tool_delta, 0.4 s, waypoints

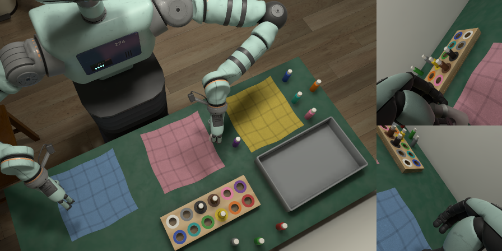R -367 980 148, 0 100 0, 66 0 -75, 36, tips 13 15 104, 18 64 105, 3 64 105. L 101 1015 362, 0 100 0, -18 0 98, 17, tips 13 -23 105, 18 -53 105, 3 -52 106. Base. Camera 1152, 1 93 36, 100 -1 0

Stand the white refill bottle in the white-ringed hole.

R499500500500500500501t500499501i500501500m500501500 L598371498500499512485t500489497i500505499m501506498 B500500500
